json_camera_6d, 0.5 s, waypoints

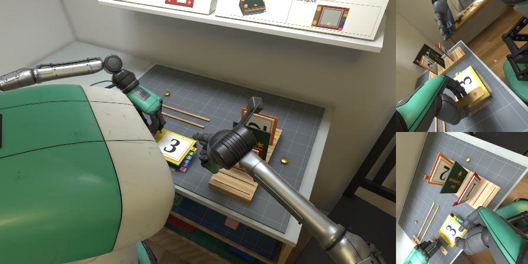R 6 21 664, -62 -24 74, 56 53 64, 4, tips 15 33 124, 15 61 125, 6 43 74, -10 41 66, -21 39 60. L -152 -16 844, 6 70 71, -87 -31 38, 20, tips 15 -30 124, 23 -64 126, 6 -65 125, -10 -43 56, -22 -42 51. Base. Camera 667, -6 -70 -71
{"right": {"position": [0.006, 0.021, 0.664], "rotation": [0.550, -0.813, 0.193, 0.557, 0.529, 0.640], "gripper": 0.004, "thumb": [0.015, 0.033, 0.124], "index": [0.015, 0.061, 0.125], "middle": [0.006, 0.043, 0.074], "ring": [-0.010, 0.041, 0.066], "little": [-0.021, 0.039, 0.060]}, "left": {"position": [-0.152, -0.016, 0.844], "rotation": [-0.483, 0.646, -0.592, -0.874, -0.310, 0.375], "gripper": 0.020, "thumb": [0.015, -0.030, 0.124], "index": [0.023, -0.064, 0.126], "middle": [0.006, -0.065, 0.125], "ring": [-0.010, -0.043, 0.056], "little": [-0.022, -0.042, 0.051]}, "base": [0.000, 0.000, 0.000]}

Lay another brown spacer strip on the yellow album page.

{"right": {"position": [0.052, -0.015, 0.643], "rotation": [0.201, -0.971, 0.132, 0.714, 0.237, 0.659], "gripper": 0.004, "thumb": [0.015, 0.033, 0.124], "index": [0.015, 0.061, 0.125], "middle": [0.006, 0.043, 0.075], "ring": [-0.010, 0.041, 0.066], "little": [-0.021, 0.039, 0.060]}, "left": {"position": [-0.144, -0.001, 0.845], "rotation": [-0.483, 0.644, -0.593, -0.874, -0.306, 0.378], "gripper": 0.005, "thumb": [0.017, -0.042, 0.121], "index": [0.022, -0.058, 0.124], "middle": [0.007, -0.060, 0.123], "ring": [-0.010, -0.042, 0.056], "little": [-0.021, -0.041, 0.051]}, "base": [0.000, 0.000, 0.000]}
